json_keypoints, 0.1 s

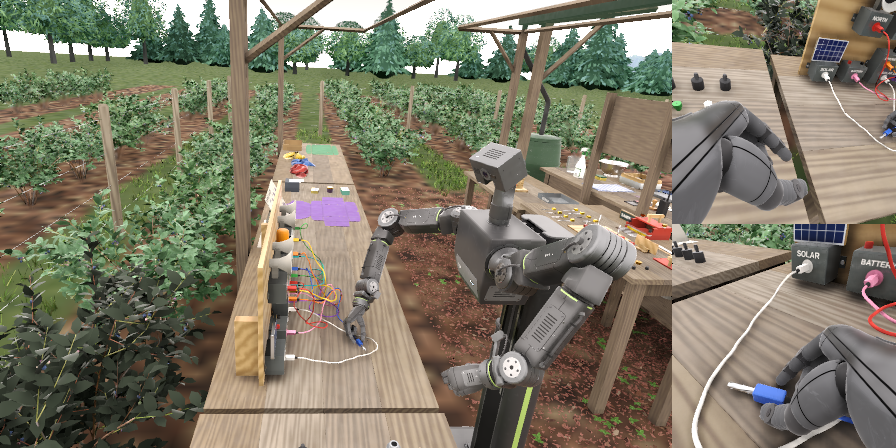R 450 -62 816, -25 62 -74, 93 37 -1, 12, tips 13 22 105, 13 56 106, 5 37 62, -9 33 55, -18 33 50. L 272 369 1021, -5 -75 -66, -98 -9 18, 11, tips 13 -23 105, 13 -57 106, 5 -37 62, -9 -33 55, -18 -33 50. Base. Camera 653 1234 1739, -7 -93 -35, -100 6 5
{"right": {"points": [480.1, -136.8, 904.8, 435.3, -68.3, 815.7, 464.8, -56.6, 815.5], "thumb": [12.9, 22.1, 104.6], "index": [12.7, 56.1, 105.5], "middle": [5.1, 36.7, 62.2], "ring": [-8.8, 33.5, 55.3], "little": [-18.2, 32.7, 49.7]}, "left": {"points": [278.3, 459.5, 1099.9, 256.6, 367.9, 1023.9, 287.4, 370.6, 1018.4], "thumb": [12.7, -22.5, 104.7], "index": [12.6, -56.6, 105.7], "middle": [5.4, -36.5, 62.4], "ring": [-8.6, -33.4, 55.1], "little": [-17.7, -32.6, 49.7]}, "base": [0.0, 0.0, 0.000]}

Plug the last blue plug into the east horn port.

{"right": {"points": [479.9, -136.7, 900.0, 434.9, -68.3, 810.8, 464.8, -56.5, 810.6], "thumb": [12.9, 22.2, 104.6], "index": [12.4, 56.6, 105.5], "middle": [5.1, 36.8, 62.4], "ring": [-8.8, 33.5, 55.4], "little": [-17.3, 32.8, 49.6]}, "left": {"points": [277.9, 459.0, 1100.3, 256.3, 367.5, 1024.1, 287.1, 370.2, 1018.6], "thumb": [12.7, -22.6, 104.7], "index": [12.6, -56.2, 105.6], "middle": [5.4, -36.5, 62.7], "ring": [-8.7, -33.4, 55.2], "little": [-17.4, -32.6, 49.7]}, "base": [-0.1, 0.0, 0.000]}
